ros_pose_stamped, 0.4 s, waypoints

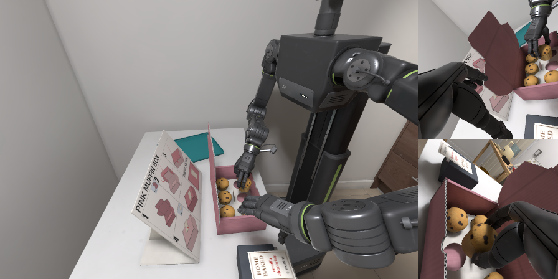R 359 102 112, 16 8 -98, 72 67 17, 45, tips 12 12 105, 20 69 106, 5 69 106, -9 36 48, -18 35 44. L 442 365 265, 10 -24 -97, -39 89 -26, 81, tips 13 10 103, 18 -89 104, 3 -90 105, -11 -90 102, -24 -88 86. Base. Camera 622 591 661, -22 -82 -54, -96 28 -4
right_pose: {position: {x: 0.3590, y: 0.1021, z: 0.1120}, orientation: {x: 0.402, y: 0.911, z: 0.068, w: 0.060}}
right_gripper: {position: 0.0446}
right_thumb: {thumb_x: 0.0125, thumb_y: 0.0115, thumb_z: 0.1045}
right_index: {index_x: 0.0199, index_y: 0.0685, index_z: 0.1057}
right_middle: {middle_x: 0.0054, middle_y: 0.0689, middle_z: 0.1057}
right_ring: {ring_x: -0.0088, ring_y: 0.0356, ring_z: 0.0481}
right_little: {little_x: -0.0181, little_y: 0.0350, little_z: 0.0439}
left_pose: {position: {x: 0.4422, y: 0.3652, z: 0.2646}, orientation: {x: -0.202, y: 0.971, z: -0.128, w: 0.027}}
left_gripper: {position: 0.0806}
left_thumb: {thumb_x: 0.0126, thumb_y: 0.0104, thumb_z: 0.1033}
left_index: {index_x: 0.0177, index_y: -0.0890, index_z: 0.1043}
left_middle: {middle_x: 0.0033, middle_y: -0.0895, middle_z: 0.1052}
left_ring: {ring_x: -0.0110, ring_y: -0.0904, ring_z: 0.1023}
left_little: {little_x: -0.0235, little_y: -0.0879, little_z: 0.0857}
base: {forward: 0.0000, left: 0.0000, turn_left: 0.000}

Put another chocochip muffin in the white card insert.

right_pose: {position: {x: 0.3574, y: 0.1020, z: 0.0924}, orientation: {x: 0.399, y: 0.912, z: 0.071, w: 0.059}}
right_gripper: {position: 0.0301}
right_thumb: {thumb_x: 0.0126, thumb_y: 0.0183, thumb_z: 0.1041}
right_index: {index_x: 0.0197, index_y: 0.0649, index_z: 0.1056}
right_middle: {middle_x: 0.0051, middle_y: 0.0650, middle_z: 0.1048}
right_ring: {ring_x: -0.0085, ring_y: 0.0353, ring_z: 0.0482}
right_little: {little_x: -0.0178, little_y: 0.0350, little_z: 0.0440}
left_pose: {position: {x: 0.4420, y: 0.3648, z: 0.2648}, orientation: {x: -0.202, y: 0.971, z: -0.128, w: 0.027}}
left_ring: {ring_x: -0.0105, ring_y: -0.0901, ring_z: 0.1021}
left_little: {little_x: -0.0237, little_y: -0.0879, little_z: 0.0857}
base: {forward: 0.0000, left: 0.0001, turn_left: 0.000}
